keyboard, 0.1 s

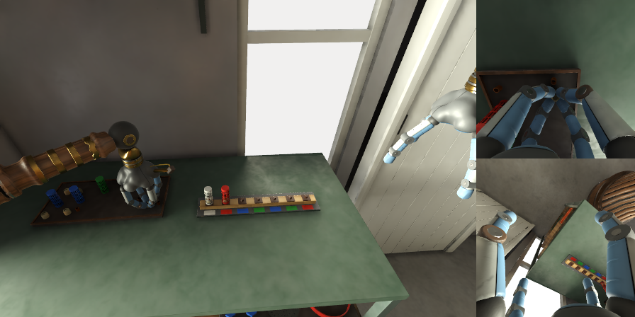R 497 355 457, 0 100 0, -99 0 10, 195, tips 0 -110 179, 109 0 179, 0 109 179, -109 0 179. L -328 633 571, 1 100 0, 75 0 -66, 12, tips 0 15 178, 15 0 179, 0 -17 179, -16 0 179. Base. Camera 668, 0 61 79, 100 0 0

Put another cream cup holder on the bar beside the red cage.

L> r6 x12
